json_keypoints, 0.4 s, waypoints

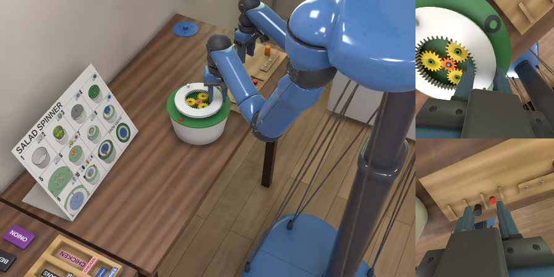R 472 -299 136, 0 0 -100, -20 -98 0, 42. L 455 -43 144, 0 0 -100, -86 -51 0, 35. Base. Camera -179 1187 1458, 32 -59 -74, -88 -48 0
{"right": {"points": [472.1, -298.7, 255.9, 478.3, -268.8, 135.8, 465.6, -329.2, 136.0]}, "left": {"points": [454.3, -43.6, 263.7, 430.8, -57.0, 143.6, 478.2, -29.1, 143.8]}, "base": [0.0, 0.0, 0.000]}

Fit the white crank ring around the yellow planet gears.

{"right": {"points": [472.8, -297.6, 255.7, 479.0, -267.8, 135.6, 466.3, -328.2, 135.8]}, "left": {"points": [454.1, -42.7, 251.7, 435.0, -54.4, 131.7, 474.0, -31.8, 131.8]}, "base": [-0.1, 0.1, 0.000]}
